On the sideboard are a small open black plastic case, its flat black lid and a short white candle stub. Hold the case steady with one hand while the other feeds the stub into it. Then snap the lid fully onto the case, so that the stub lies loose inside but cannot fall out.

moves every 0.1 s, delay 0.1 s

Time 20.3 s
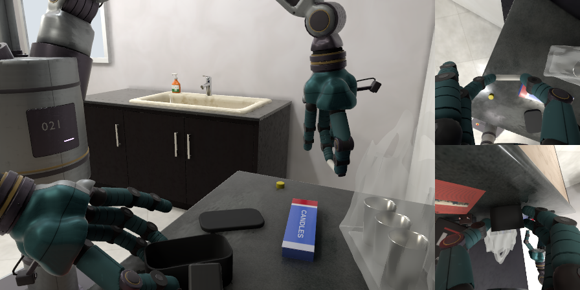C516 R474589379577557529472489595080t500444732i537549734m500553735r463625732e310484362 L573573463515599500496501400064t500549731i537361726m500456734r463361726e481424512

L453491472502516503500e490487491
L454491472502516503500
L454492473502516504500
L454492472501516504500
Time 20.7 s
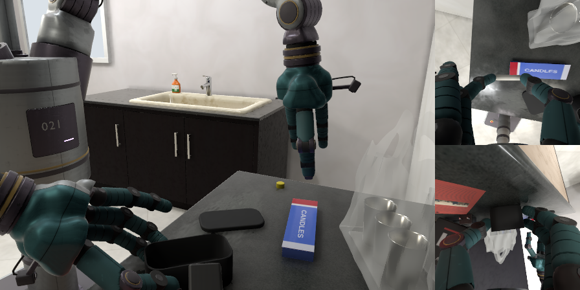C516 R474589379577557529472488595080t500444732i537549734m500553735r463625732e310484362 L553569450513599499471503404064t500549731i537361726m500456734r463361726e474414509

L454492472501516504500
L455491472501516504500
L455492472501516504500
L456494470501517503500
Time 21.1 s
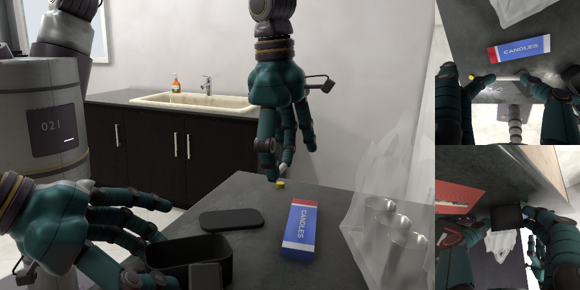C516 R474589379577557529472488595080t500444732i537549734m500553735r463625732e310484362 L533566438509600498449503414064t500549731i537361726m500456734r463361726e468407504

L457496468502517503500e494505486
L459499465502516503500
L461501464501516503500
L461501463500516503500
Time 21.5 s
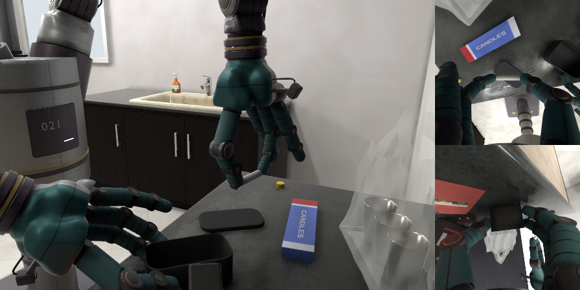C516 R474589379577557529472489595080t500444732i537549734m500553735r463625732e310484362 L514566423506600499428504430064t500549731i537361726m500456734r463361726e463406498

L462500463500516503500
L461501463501516503500
L463502464500515503500
L467501468500513502500
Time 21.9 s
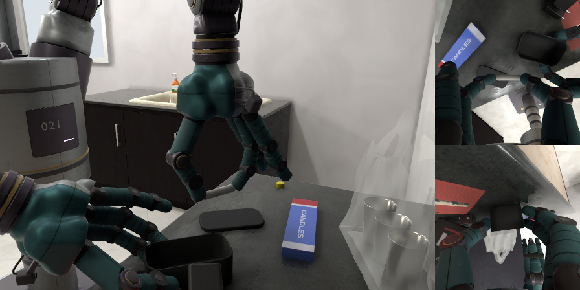C516 R474589379577557529472489595080t500444732i537549734m500553735r463625732e311484362 L497567407502600500413502450064t500549731i537361726m500456734r463361726e458410489

L474500475500511502500e496516485
L481499482499508501500e498512490
L488500489499505501500e500510494
L493499495
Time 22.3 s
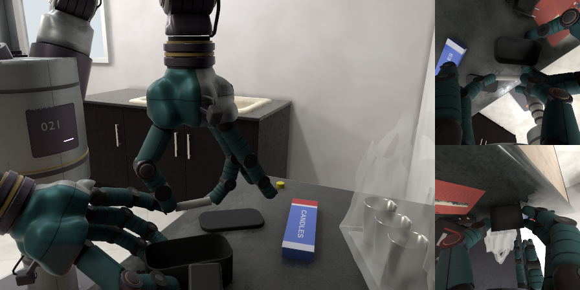C516 R474589379577557529472488595080t500444732i537549734m500552735r463625732e311484362 L487567397501600501407501464064t500549731i537361726m500456734r463361726e455415483

L498498499
hold
hold
hold
